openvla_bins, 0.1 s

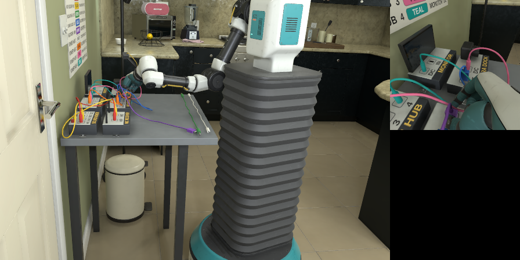R -348 -169 1625, -63 76 18, -16 -35 92, 2, tips 16 35 124, 16 60 125, 7 44 66, -10 41 59, -22 41 53. Base. Camera 1338, 6 -94 -34

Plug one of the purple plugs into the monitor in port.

131 127 128 128 128 128 15 128 126 128 128 129 128 128 127 130 128 127 130 128 128 130 128 128 128
